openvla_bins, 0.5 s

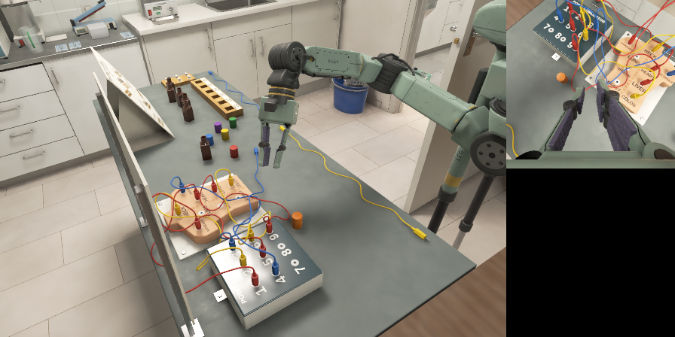R 44 -21 802, -15 98 12, -93 -18 33, 20. Base. Camera 611, -7 -79 -60

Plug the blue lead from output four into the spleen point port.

114 96 204 181 101 87 43 128 128 128
